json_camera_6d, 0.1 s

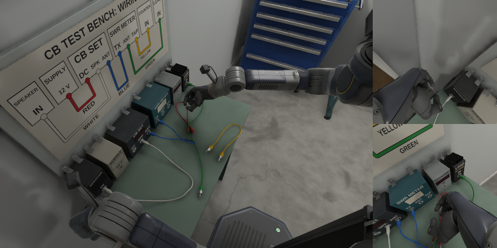R -4 -64 865, -62 74 25, -27 -51 82, 8, tips 18 30 107, 18 63 108, 6 43 75, -10 40 66, -22 39 60. L -247 212 572, -15 -8 99, 75 -66 6, 12, tips 17 -28 107, 18 -66 108, 7 -43 74, -10 -40 66, -21 -39 59. Base. Camera 1602, -1 -60 -80
{"right": {"position": [-0.004, -0.064, 0.865], "rotation": [-0.733, -0.440, -0.519, -0.272, -0.509, 0.816], "gripper": 0.008, "thumb": [0.018, 0.030, 0.107], "index": [0.018, 0.063, 0.108], "middle": [0.006, 0.043, 0.075], "ring": [-0.010, 0.040, 0.066], "little": [-0.022, 0.039, 0.060]}, "left": {"position": [-0.247, 0.212, 0.572], "rotation": [-0.641, -0.751, -0.159, 0.753, -0.656, 0.060], "gripper": 0.012, "thumb": [0.017, -0.028, 0.107], "index": [0.018, -0.066, 0.108], "middle": [0.007, -0.043, 0.074], "ring": [-0.010, -0.040, 0.066], "little": [-0.021, -0.039, 0.059]}, "base": [0.000, 0.000, 0.000]}

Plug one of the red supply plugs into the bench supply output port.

{"right": {"position": [-0.005, -0.071, 0.874], "rotation": [-0.690, -0.530, -0.493, -0.141, -0.569, 0.810], "gripper": 0.008, "thumb": [0.018, 0.030, 0.107], "index": [0.017, 0.063, 0.108], "middle": [0.006, 0.043, 0.075], "ring": [-0.010, 0.040, 0.066], "little": [-0.022, 0.039, 0.060]}, "left": {"position": [-0.247, 0.212, 0.573], "rotation": [-0.641, -0.751, -0.158, 0.753, -0.655, 0.061], "gripper": 0.011, "thumb": [0.017, -0.028, 0.107], "index": [0.018, -0.066, 0.108], "middle": [0.007, -0.043, 0.074], "ring": [-0.010, -0.040, 0.065], "little": [-0.021, -0.039, 0.059]}, "base": [0.000, 0.000, 0.000]}
